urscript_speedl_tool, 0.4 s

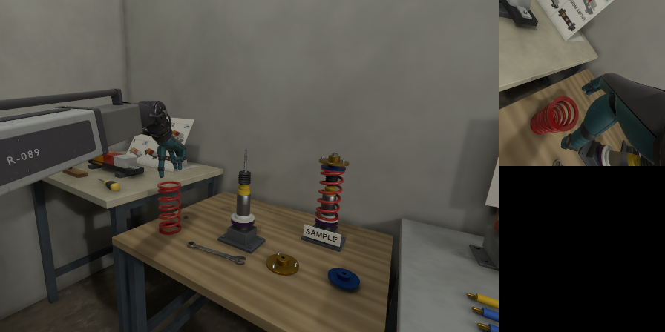R -271 220 851, 5 100 -2, 19 1 98, 93, tips 15 -10 122, 23 104 119, 7 105 122, -8 32 78, -18 32 70. Camera 454, 1 22 98, 100 -5 0

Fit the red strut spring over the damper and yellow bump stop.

speedl(in_tool([0.014, -0.002, 0.040, 0.00, 0.08, 0.01]), a=5)
rq_move(0)
set_thumb([0.000, 0.000, 0.000])
set_index([0.000, 0.000, 0.000])
set_middle([0.000, 0.000, 0.000])
set_ring([0.000, 0.000, 0.000])
set_little([0.000, 0.000, 0.000])
